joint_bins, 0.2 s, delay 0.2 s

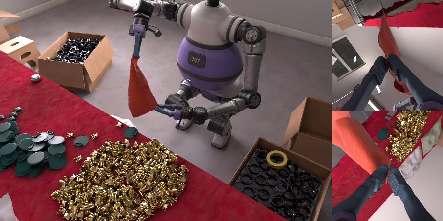R joints 113 30 -88 97 -102 68 -52, 585 -55 999, 66 30 -69, 54 46 71, 1. L joints 20 17 -28 88 110 -39 -90, 550 22 705, 42 -91 7, 90 42 14, 2. Torso joints 22. Camera 1277 643 1590, -57 -45 -69, -60 80 -2

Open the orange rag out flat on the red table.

129 139 122 134 122 122 81 0 136 140 115 138 109 146 140 0 128
